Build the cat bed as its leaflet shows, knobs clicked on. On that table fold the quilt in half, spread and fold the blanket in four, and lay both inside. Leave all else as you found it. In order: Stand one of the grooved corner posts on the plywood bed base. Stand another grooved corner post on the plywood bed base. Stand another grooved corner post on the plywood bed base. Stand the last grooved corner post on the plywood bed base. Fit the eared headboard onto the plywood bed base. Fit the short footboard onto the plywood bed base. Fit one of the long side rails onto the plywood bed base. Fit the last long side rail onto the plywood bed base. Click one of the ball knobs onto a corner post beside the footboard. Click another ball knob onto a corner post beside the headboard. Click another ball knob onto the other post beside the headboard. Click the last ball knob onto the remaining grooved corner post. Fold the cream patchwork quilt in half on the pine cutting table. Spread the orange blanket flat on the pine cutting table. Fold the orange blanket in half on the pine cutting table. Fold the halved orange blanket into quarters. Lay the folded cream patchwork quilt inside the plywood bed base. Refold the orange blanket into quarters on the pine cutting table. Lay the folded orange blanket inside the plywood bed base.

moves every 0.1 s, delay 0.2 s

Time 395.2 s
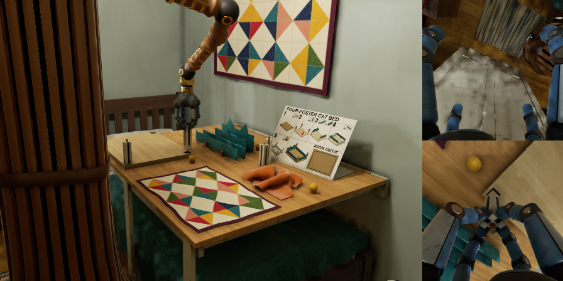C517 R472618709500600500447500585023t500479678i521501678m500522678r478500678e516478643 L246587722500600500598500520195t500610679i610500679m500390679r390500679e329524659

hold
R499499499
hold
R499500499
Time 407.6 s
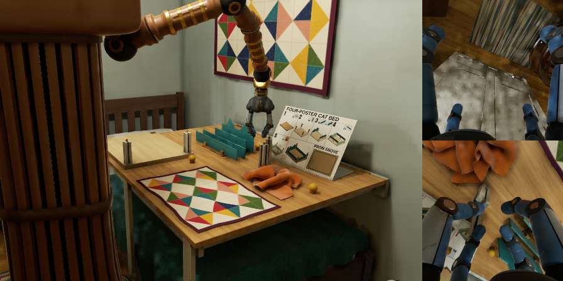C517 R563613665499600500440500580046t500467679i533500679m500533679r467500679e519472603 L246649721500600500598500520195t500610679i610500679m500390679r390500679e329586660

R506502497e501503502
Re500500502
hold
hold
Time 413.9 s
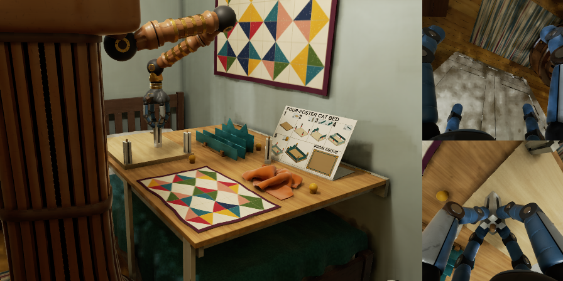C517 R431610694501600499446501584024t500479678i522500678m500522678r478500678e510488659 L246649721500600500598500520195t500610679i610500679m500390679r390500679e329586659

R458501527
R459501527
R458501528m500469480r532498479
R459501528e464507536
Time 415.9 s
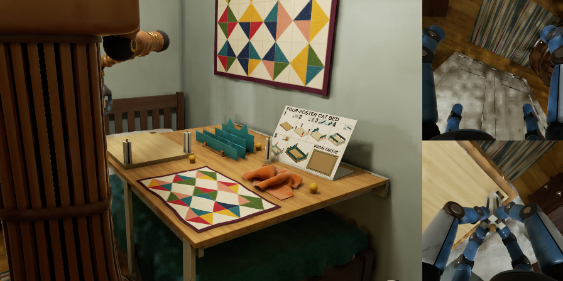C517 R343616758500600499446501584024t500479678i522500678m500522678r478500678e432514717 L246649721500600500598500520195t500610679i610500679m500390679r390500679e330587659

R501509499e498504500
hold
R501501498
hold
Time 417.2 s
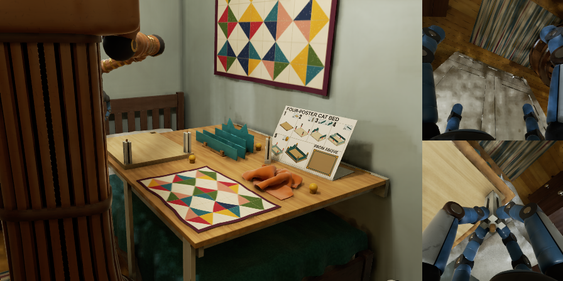C517 R342622760501600500446500584024t500479678i522500678m500522678r478500678e430516717 L246649721500600500598500520195t500610679i610500679m500390679r390500679e330587659

R500500499501501499500
R500501499
R500502498500500500500
R500503498
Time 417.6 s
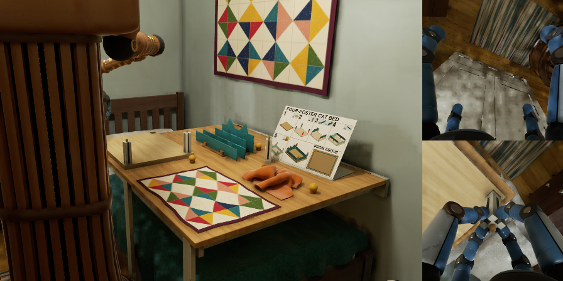C517 R342623760501600501447500585024t500479678i522500678m500522677r478500678e430516718 L246649721500600500598500520195t500610679i610500679m500390679r390500679e330587659

R500503499i467498478m501470481
R500503499
R500503499
R500502499
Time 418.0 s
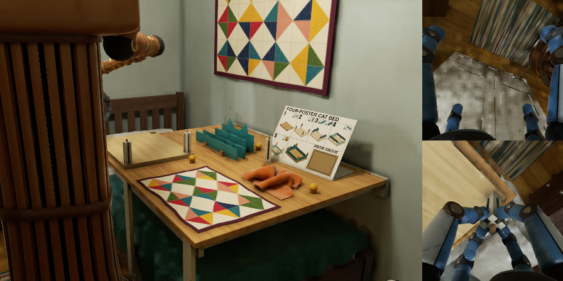C517 R342624760501600500447500585024t500479678i522500678m500522677r478500678e430517717 L246649721500600500598500520195t500610679i610500679m500390679r390500679e330587659

hold
hold
R500502499
R500505499
R500506499
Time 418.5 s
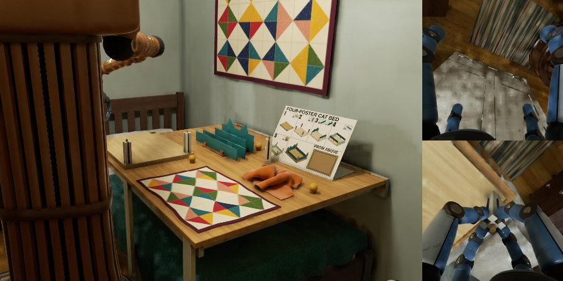C517 R343625760501600500447500585024t500479678i522500678m500522677r478500678e430517717 L246649721500600500598500520195t500610679i610500679m500390679r390500679e330587659

R500505499
R500505498
R500505498
R500505499
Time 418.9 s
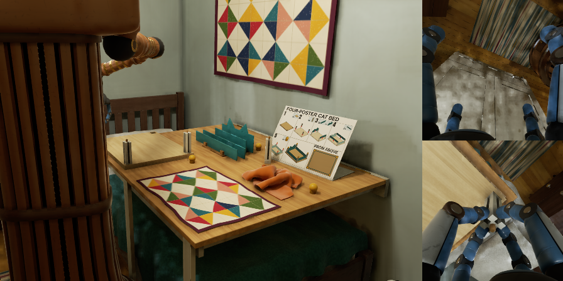C517 R343627760501600500447500585024t500479678i522500678m500522677r478500678e430519717 L246649721500600500598500520195t500610679i610500679m500390679r390500679e330587659

R500505499
hold
hold
Rt500512494i482499491m500484492r517499491
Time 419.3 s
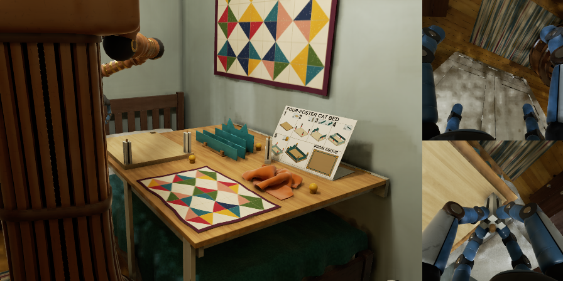C517 R343628760501600500447500585024t500479678i522500678m500522677r478500678e430520717 L246649721500600500598500520195t500610679i610500679m500390679r390500679e330586659

R500502498t500501500i499500500m500499500r501500500
Rt500499500i501500500m500501500r499500500
Rt500499499i501500499m500501499r499500499
Rt500498499i501500499m500501499r499500499
Rt500498500i502500500m500502500r498500500
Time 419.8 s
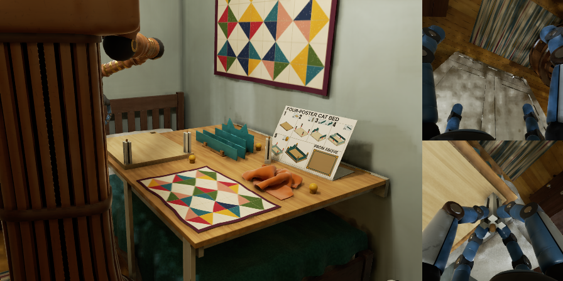C517 R343628760501600500447500585028t500477678i524500678m500524678r476500678e430520717 L246649721500600500598500520195t500610679i610500679m500390679r390500679e330587659

Rt500492500i509500500m500508500r492500500
R500500499t500492501i509500501m500509501r491500501
Ri506500501m500506501r494500501
hold
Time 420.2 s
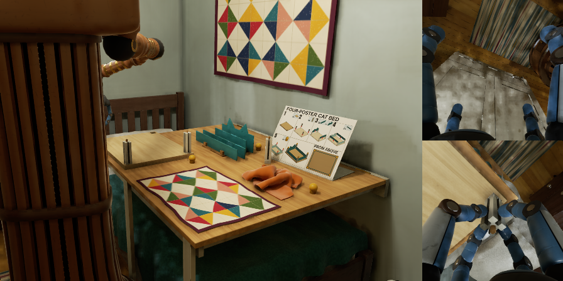C517 R343628760501600500447500585041t500470678i530500678m500530678r470500678e430520717 L246649721500600500598500520195t500610679i610500679m500390679r390500679e330587659

R500499499
R500493499
R499484499e498488501
R499474499e499481501
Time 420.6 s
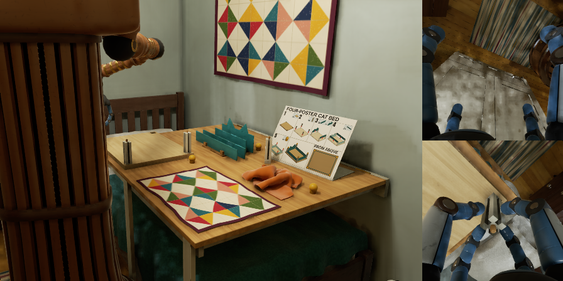C517 R343628760501600500447500585046t500468679i533500679m500533679r467500679e430520717 L246649721500600500598500520195t500610679i610500679m500390679r390500679e330587659

R501466498
R510463496500501500500
R521464493e523478496
R534476490499502500500e532479493
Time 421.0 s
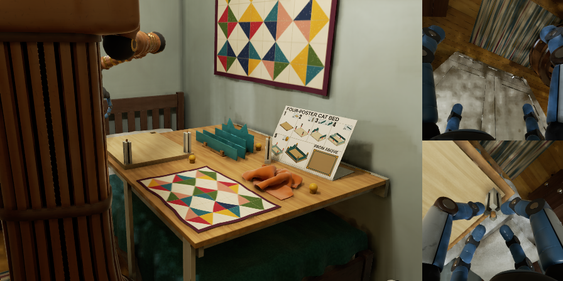C517 R343615759501600501447500585046t500468679i533500679m500533679r467500679e431512717 L246649721500600500598500520195t500610679i610500679m500390679r390500679e330586659

R544490488499504500500e537487491
R548497487499504500500e542493488
R548500486499504500500e541493486
R547500486500503500500e540492484
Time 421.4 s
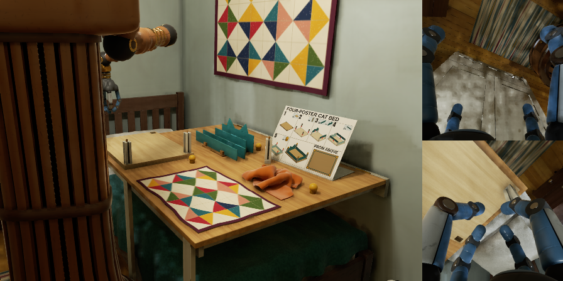C517 R362606754500600501451500587046t500468679i533500679m500533679r467500679e451503712 L246649721500600500598500520195t500610679i610500679m500390679r390500679e330586659

R547500486500503499500e540493482
R547499486499504499500e538495481
R547499486499504500500e536492479
R547499486499503500500
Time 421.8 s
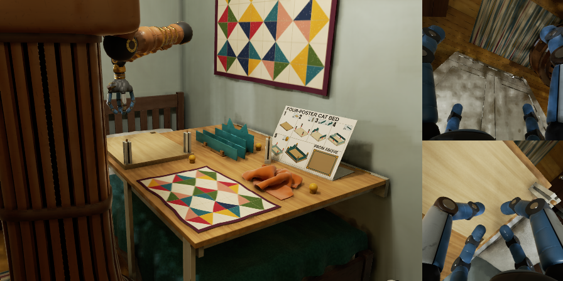C517 R383606748500600501456499590046t500468679i533500679m500533679r467500679e470500703 L246649721500600500598500520195t500610679i610500679m500390679r390500679e330586659

R547499486499503500500
R546499486499504499500e534493474
R546500487500504499500e530491474
R547500487500503499500e531492471
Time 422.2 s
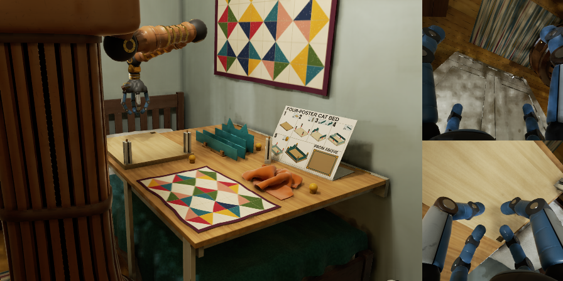C517 R404605741500600500461500592046t500468679i533500679m500533679r467500679e487496691 L246649721500600500598500520195t500610679i610500679m500390679r390500679e330587659

R547499486499503500500e530493469
R546499486499504500500e527493469
R547499486500504500500e525494468
R547499486500503500500e524495467
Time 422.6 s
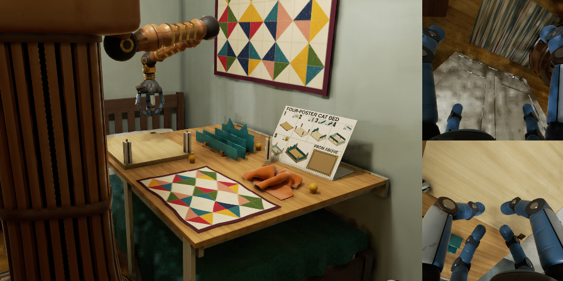C517 R425605735500600500466500594046t500468679i533500679m500533679r467500679e500493676 L246649721500600500598500520195t500610679i610500679m500390679r390500679e330586659

R547499486500503499500e522494467
R546500485500504499500e520493466
R545501483500504500500e519493464
R544501480499505500500
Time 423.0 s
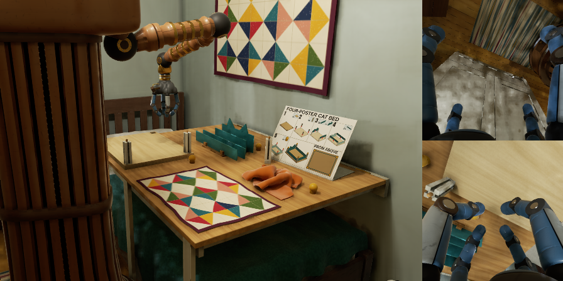C517 R447604729500600500471500596046t500468679i533500679m500533679r467500679e511491659 L246649721500600500598500520195t500610679i610500679m500390679r390500679e329586659

R545501479499505499500
R545501479500505499500
R544501478500505500500e512495464
R543501478500505500500e510492464
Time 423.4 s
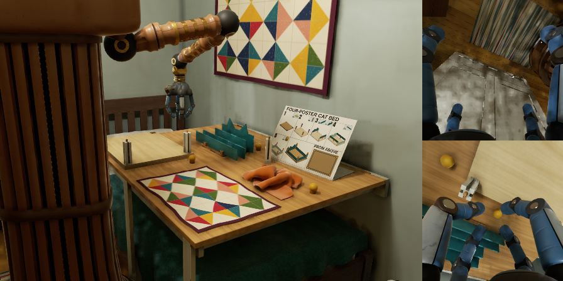C517 R467605720500600500478500598046t500468679i533500679m500533679r467500679e519489641 L246649721500600500598500520195t500610679i610500679m500390679r390500679e329587659

R544501479500505499500e508495466
R544502478500505499500e507497466
R544502478500506500500e506497466
R544502478500506500500e504498470
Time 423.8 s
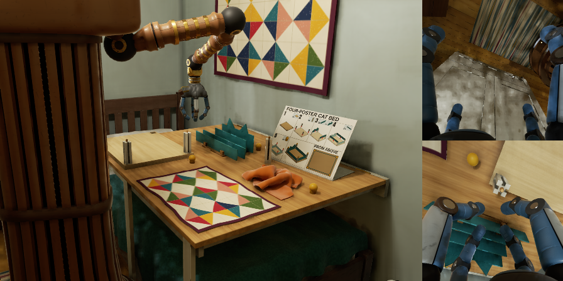C517 R486605710500600500486500599046t500468679i533500679m500533679r467500679e522487624 L246649721500600500598500520195t500610679i610500679m500390679r390500679e329587659

R544501479500505499500
R543501479500505499500
R543501478500505500500e500495476
R544501478500505500500e495479487
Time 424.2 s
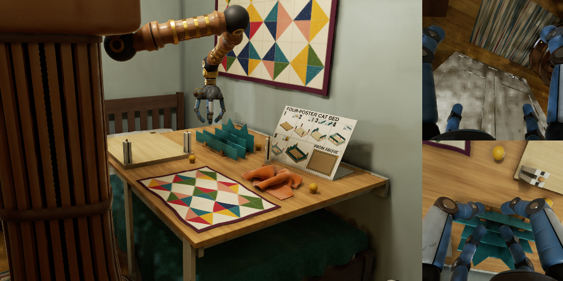C517 R506606701500600500494500600046t500468679i533500679m500533679r467500679e524487609 L246649721500600500598500520195t500610679i610500679m500390679r390500679e329586660

R545501479500505499500e492469496
R544501480500505499500e492472500
R544502481500505499500e493479501
R546503485500505500500e497492501
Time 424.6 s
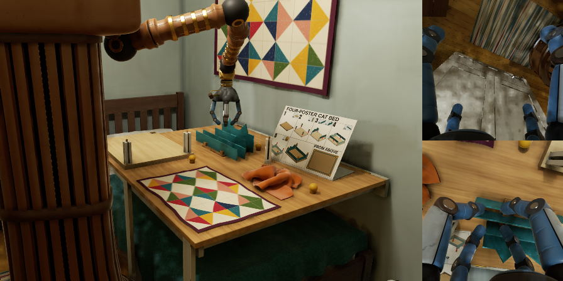C517 R526607691500600500502500600046t500468679i532500679m500533679r467500679e521477605 L246649721500600500598500520195t500610679i610500679m500390679r390500679e329586660

R547505490500505500500e501503501
R548507495500504499500e505514503
R547509500500504499500e506520506
R547509503500504499500e506523509
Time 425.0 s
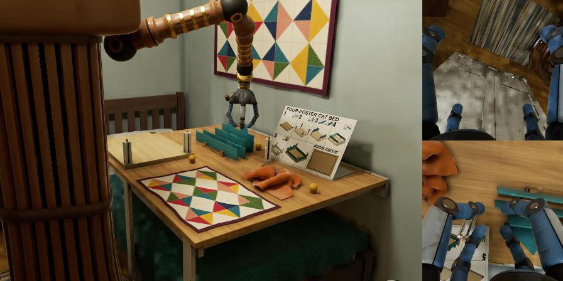C517 R547609686499600500509500600046t500468679i532500679m500533679r467500679e521479605 L246649721500600500598500520195t500610679i610500679m500390679r390500679e329586660

R546509503500504499500e506525511
R541507502500504499500e505523512
R535506501500503499500e504521513
R526505501500502499500
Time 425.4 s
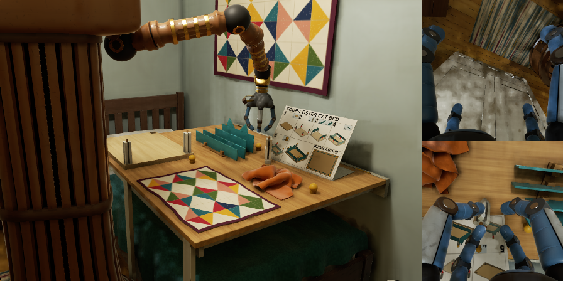C517 R568613687499600500515500599046t500468679i532500679m500533679r467500679e524490608 L246649721500600500598500520195t500610679i610500679m500390679r390500679e329586660

R518504501500502498500
R509502500
R502500499
hold
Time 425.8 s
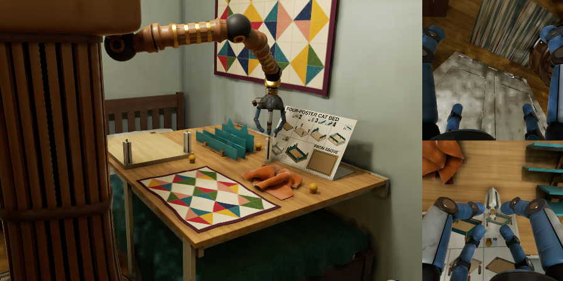C517 R577614688499600499518501598046t500468679i532500679m500533679r467500679e525495611 L246649721500600500598500520195t500610679i610500679m500390679r390500679e329586660

hold
hold
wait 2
R499499500
hold
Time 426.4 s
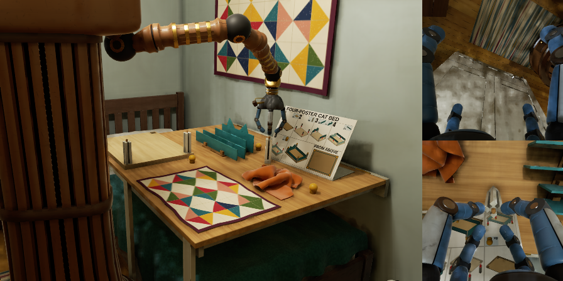C517 R577614688500600499518500598046t500468679i532500679m500533679r467500679e525495611 L246649721500600500598500520195t500610679i610500679m500390679r390500679e329586660

hold
hold
R499505498
R499510498
R499516499501500500500
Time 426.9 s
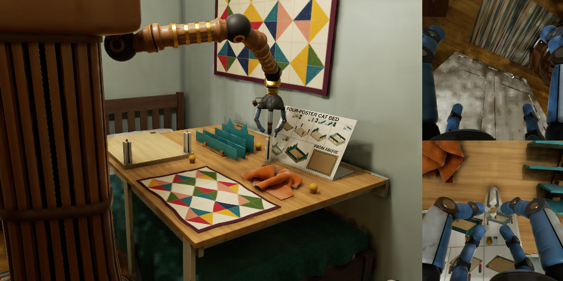C517 R577614688500600500518500598046t500468679i532500679m500533679r467500679e525495611 L246649721500600500598500520195t500610679i610500679m500390679r390500679e329586660

R499520500e501512507
R499522499500499500500
R500519500
R499516499
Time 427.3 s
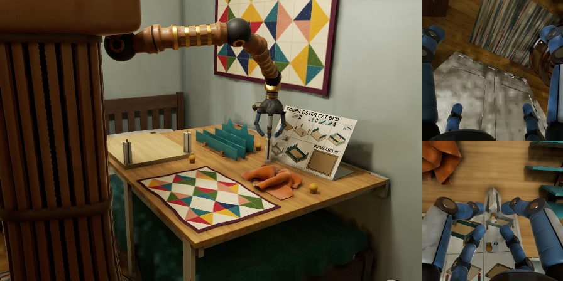C517 R577622688500600500518500598046t500468679i532500679m500533679r467500679e526501613 L246649721500600500598500520195t500610679i610500679m500390679r390500679e329586660

R499511498501500500500
R499506498
hold
hold
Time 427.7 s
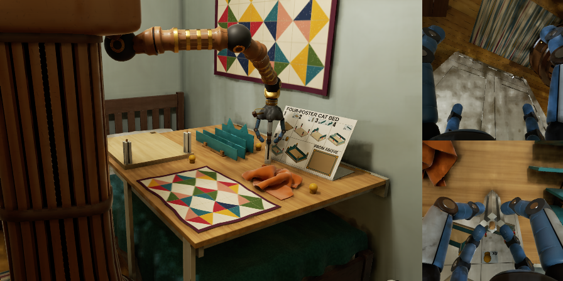C517 R577628688499600500517500599046t500468679i532500679m500533679r467500679e526505613 L246649721500600500598500520195t500610679i610500679m500390679r390500679e329586660

Rt500502500i497500500m500498500r503500500
Rt500504500i495500500m500495500r505500500
Rt500504500i495500500r505500500
Rt500504500i494500500m500495500r505500500
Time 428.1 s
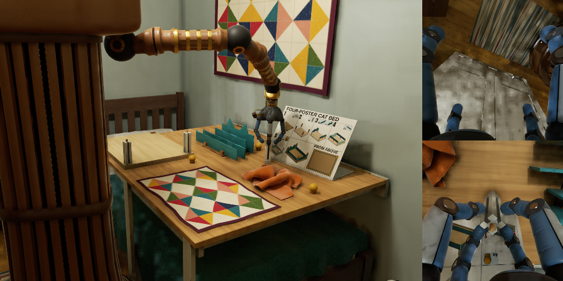C517 R577629688500600501517500599042t500469679i530500679m500531679r470500679e526505613 L246649721500600500598500520195t500610679i610500679m500390679r390500679e329586660

Rt500504500i494500500m500495500r505500500
Rt500504500i494500500m500495500r505500500
Rt500504500i494500500m500495500r506500500
Rt500504501i499500500m500495500r501500500
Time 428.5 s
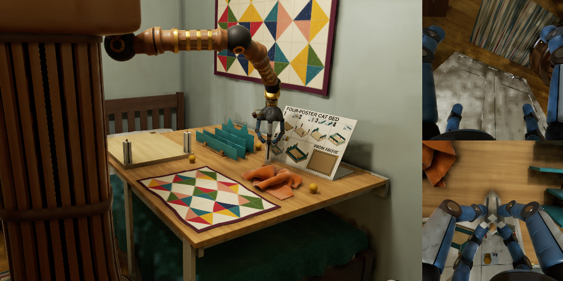C517 R577629688500600501517499599031t500475679i524500679m500525679r475500679e526505613 L246649721500600500598500520195t500610679i610500679m500390679r390500679e329586660

Rt500500499i497500499m500499500r502500499
Rt500508495i484500491m500486492r516500492
Rt500517489i471500482m500474483r529500483
Rt500524486i463500475m500466477r537500476
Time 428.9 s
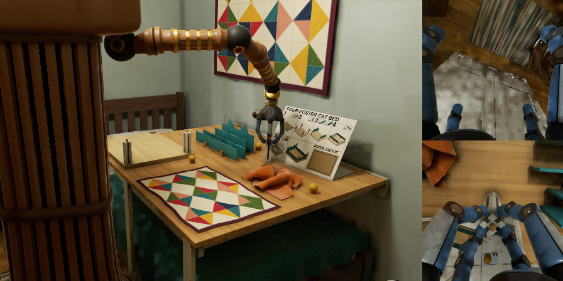C517 R577628688500600501517499599027t500476678i523500680m500523679r477500679e526505613 L246649721500600500598500520195t500610679i610500679m500390679r390500679e329586660

Rr535501476
Rt500522487
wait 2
R499493498
R498484498
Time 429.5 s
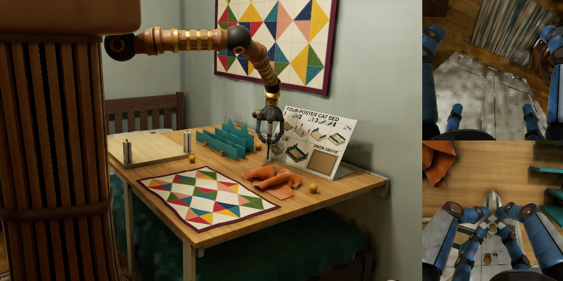C517 R577629688500600501517499599024t500478677i521500679m499522678r478500679e526505613 L246649721500600500598500520195t500610679i610500679m500390679r390500679e329586660

R496474498e498479498
R491467499500499500500e497473497
R480465502500497500500e496470496
R468468505500495500500
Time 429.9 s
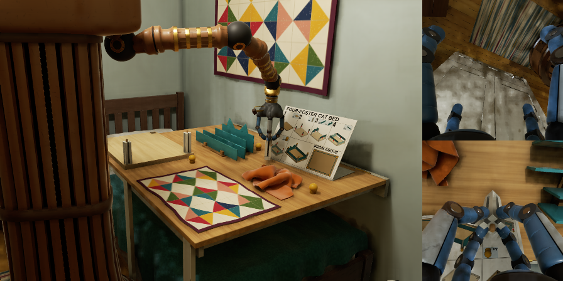C517 R576620688500600501517499599024t500478677i521500678m499522678r478500679e525496611 L246649721500600500598500520195t500610679i610500679m500390679r390500679e329586660

R461473507499493500500
R458478508499492501500e494475501
R456481509500492501500e493474504
R456481510500493501500
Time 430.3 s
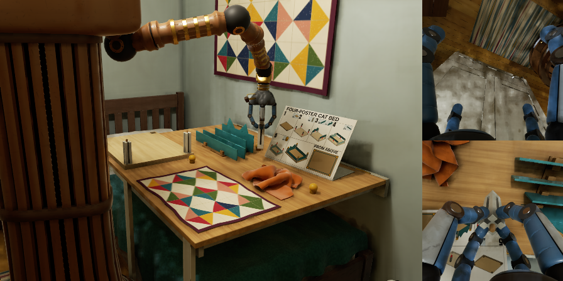C517 R562607691501600500509500600024t500478677i521500678m499522678r478500679e523483609 L246649721500600500598500520195t500610679i610500679m500390679r390500679e329586660

R456484513499493501500
R456488517499493501500
R457494522500493501500e495491521
R459498526500493500500e495494526
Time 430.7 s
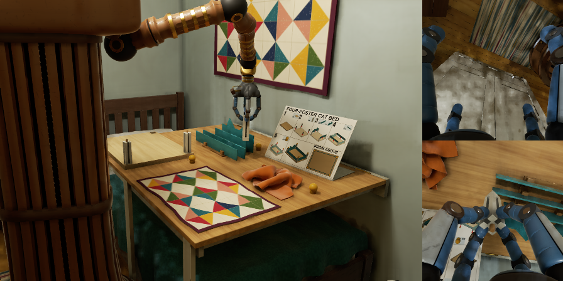C517 R543599697501600500497500600024t500478677i521500678m499522678r478500679e520474612 L246649721500600500598500520195t500610679i610500679m500390679r390500679e329586660

R460500528500493500500e496499527
R460500528500493501500i465499477m501468479r535501476e496501527
R461500527500493501500e499510525
R461501527500494501500e501516523
